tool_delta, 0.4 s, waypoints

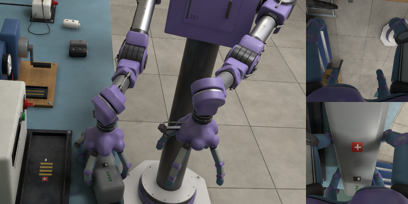R -13 1099 1044, 0 100 0, 90 0 -43, 126, tips 0 -73 179, 73 0 179, 0 72 179, -71 0 179. L 255 972 981, 0 100 0, -82 0 57, 195, tips 0 110 179, 110 0 179, 0 -110 179, -110 0 179. Camera 1136, 9 61 79, 99 -14 0

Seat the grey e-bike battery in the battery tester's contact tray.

R500500500500500500443t500528495i462500492m500462491r538500492
